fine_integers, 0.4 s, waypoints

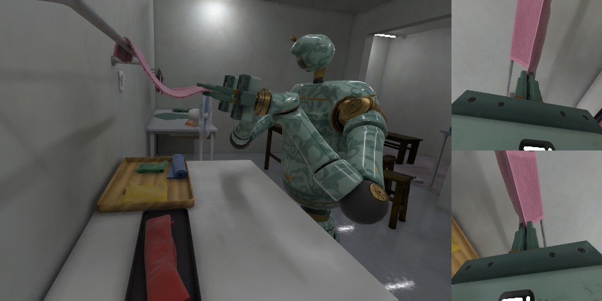R 541 96 377, 98 6 17, -17 1 99, 4. L 541 242 373, 98 -7 16, 16 0 -99, 3. Base. Camera 633 845 386, -23 -94 -26, -97 22 6
54144,9631,37691,10410,11380,13155,354,54085,24241,37326,-10509,11398,-13210,338,0,0,0

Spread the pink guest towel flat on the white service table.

53567,9686,37671,10631,11584,13053,499,53605,24323,37303,-10717,11612,-13093,494,-5,-6,-2
